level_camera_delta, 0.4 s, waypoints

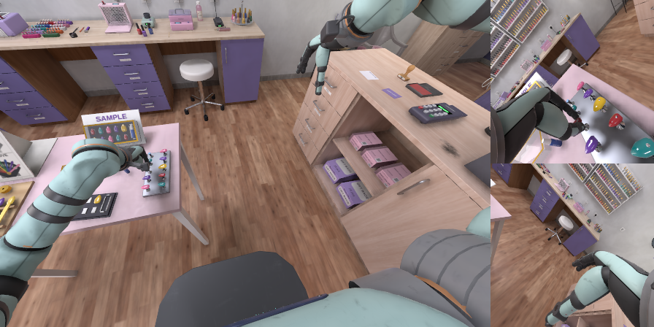R 163 205 396, 0 100 0, -23 0 97, 81, tips 13 -10 103, 18 89 104, 3 90 105. L -320 476 310, 0 100 0, 20 0 -98, 2, tips 13 -28 104, 13 -49 106, 6 -37 58. Base. Camera 528, 3 82 57, 100 -4 0

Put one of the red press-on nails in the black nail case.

R500500500 L500490500500500500498t501496499i501504499m500500500 B500500500
